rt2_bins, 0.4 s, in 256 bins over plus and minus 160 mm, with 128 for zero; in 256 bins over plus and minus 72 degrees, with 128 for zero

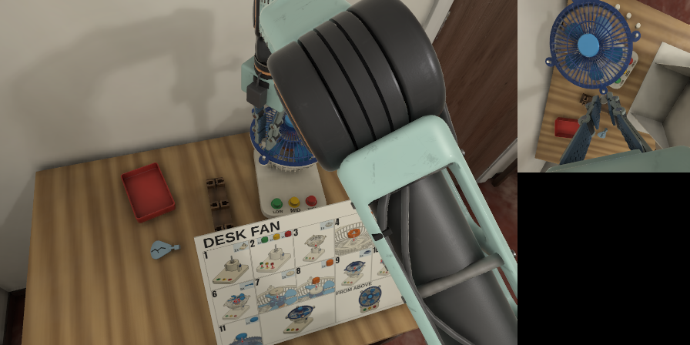R 612 93 228, -1 0 -100, -78 -63 0, 16. Base. Camera 124 242 807, 56 -16 -81, -21 -98 4

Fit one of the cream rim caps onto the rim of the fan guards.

0 129 129 106 128 128 128 255 128 128 128
